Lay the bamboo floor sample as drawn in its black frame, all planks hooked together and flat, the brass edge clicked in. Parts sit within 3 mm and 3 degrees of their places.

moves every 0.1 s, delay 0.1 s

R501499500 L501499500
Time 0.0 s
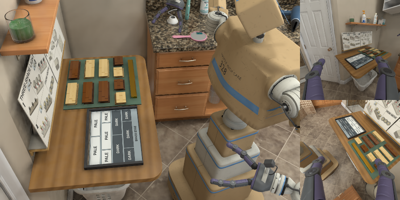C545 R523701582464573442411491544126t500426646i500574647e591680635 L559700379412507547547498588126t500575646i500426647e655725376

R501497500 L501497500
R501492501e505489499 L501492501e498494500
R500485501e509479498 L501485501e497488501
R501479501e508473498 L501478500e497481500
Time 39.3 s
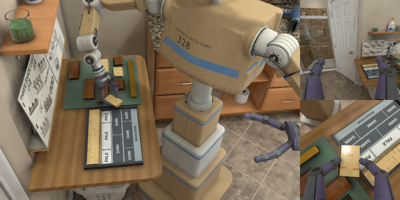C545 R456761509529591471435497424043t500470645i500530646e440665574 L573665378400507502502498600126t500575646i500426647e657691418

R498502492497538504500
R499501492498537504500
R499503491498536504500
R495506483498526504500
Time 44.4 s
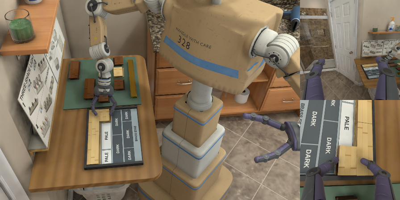C545 R445771497493589455402486488055t500463646i500535646e441672571 L573665378400507502501498600126t500575646i500426647e657691418

R501480512501500499500
R498479531502500498500
R496485546502499497500
R494492554502499497500
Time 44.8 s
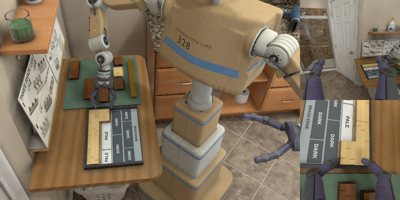C545 R445764508495590458401489488058t500462646i500537646e443665582 L573665377400507502502498600126t500575646i500426647e657691418

R493496556503500496500
R494497556503500496500
R493497556503499496500
R493498556503499496500
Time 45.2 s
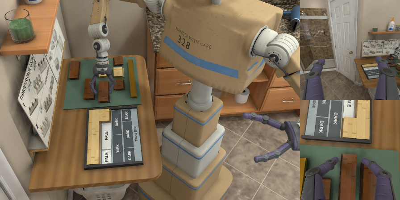C545 R442763532500592461401494487058t500462646i500538646e450656596 L573665378400507502502498600126t500575646i500426647e657691418

R494497556503500496500
R494497556503500497500
R493497556503499497500
R493498557503499496500
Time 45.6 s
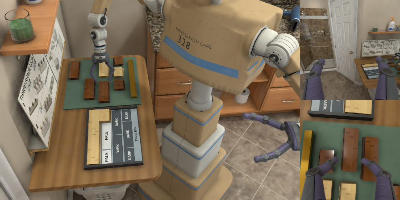C545 R439762556505594465401500486058t500462646i500538646e456649603 L573665378400507502502498600126t500575646i500426647e657691418

R493500556503500496500e509494510
R494502556503500497500
R495505552
R495509549501500499500
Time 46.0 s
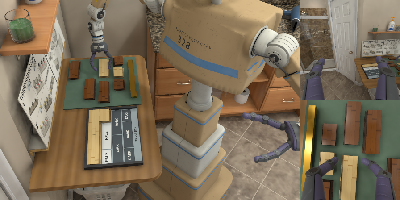C545 R436764579509594468401505485058t500462646i500538646e458648606 L573665378400507502502498600126t500575646i500426647e657691418

R496509537
R498507523
R500503512
R500501505
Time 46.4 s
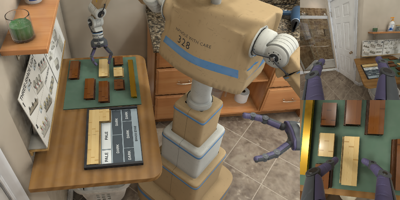C545 R434767590510594468401506485058t500462646i500538646e457650604 L573665378400507502502498600126t500575646i500426647e657691418

R501500503
hold
hold
hold
hold
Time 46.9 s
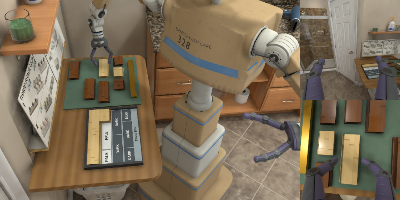C545 R434767591510595469401505486058t500462646i500538646e457650604 L573665378400507502501498600126t500575646i500426647e657691418

hold
hold
R500498500
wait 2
R501499500
R501500500
R501504500500501500500
R501508501500502501500
